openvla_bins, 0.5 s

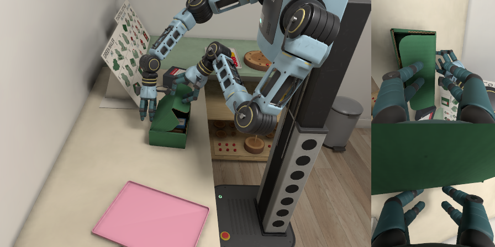R -158 -31 1253, -7 95 32, -5 31 -95, 33, tips 19 -25 131, 19 25 131, -19 25 131, -19 -25 131. L -23 -113 1146, -62 59 51, -78 -55 -31, 36, tips 19 27 131, 19 -26 131, -19 -26 131, -19 27 131. Base. Camera 1558, 5 -80 -60

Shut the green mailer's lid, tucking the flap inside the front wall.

128 128 128 128 128 128 78 128 128 128 128 129 129 128 128 128 128 128 128 130 156 149 128 129 126 66 128 125 127 128 133 127 128 133 127 128 121 127 128 128 128
